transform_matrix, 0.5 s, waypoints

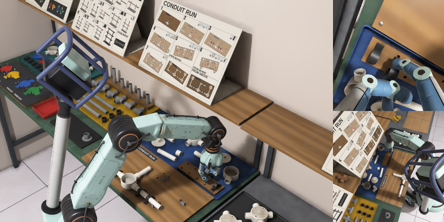R 531 -3 58, 2 1 -100, -39 92 0, 29, tips 0 27 108, 17 6 150, -20 9 151. Base. Camera -87 -1115 1294, 29 76 -58, 93 -36 0
matrix: -0.921 -0.388 0.022 0.531 -0.388 0.922 0.014 -0.003 -0.025 0.004 -1.000 0.058; gripper: 0.029; thumb: 0.000 0.027 0.108; index: 0.017 0.006 0.150; middle: -0.020 0.009 0.151
base: 0.000 0.000 0.000

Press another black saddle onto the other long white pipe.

matrix: -0.922 -0.387 0.001 0.373 -0.387 0.922 0.002 0.096 -0.001 0.001 -1.000 0.073; gripper: 0.014; index: 0.003 0.003 0.144; middle: -0.005 0.006 0.147
